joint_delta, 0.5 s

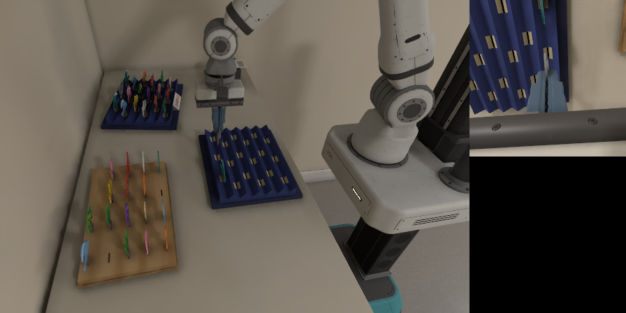R joints 10 19 118 0 43 -99, 499 -79 134, 0 0 -100, 100 -2 0, 1. Torso joints 503. Base. Camera 621 550 590, -20 -73 -65, -97 22 6

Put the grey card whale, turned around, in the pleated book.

R498560520499421498499 B500500500
